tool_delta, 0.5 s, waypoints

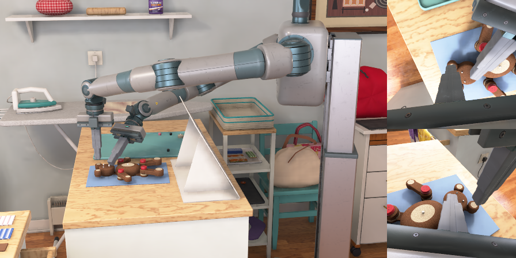R -310 683 1867, -38 56 -74, -89 0 46, 0. L -365 668 1886, 0 100 0, 100 0 -2, 0. Base. Camera 736, 0 29 96, 100 1 0

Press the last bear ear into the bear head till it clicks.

R495499502500499500500 L500500512500500500500 B500500500
